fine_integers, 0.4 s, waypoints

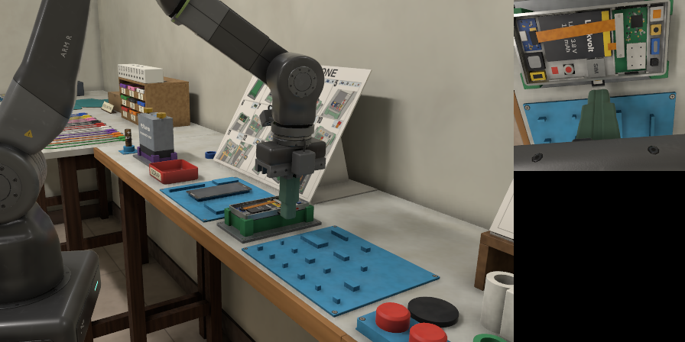R 508 7 41, -2 5 -100, 92 39 0, 0. Camera 340 -779 333, 14 95 -27, 99 -14 0
50849,695,4102,-17081,-25831,-425,0

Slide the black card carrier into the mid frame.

50178,2235,4005,-17094,-25812,-438,0
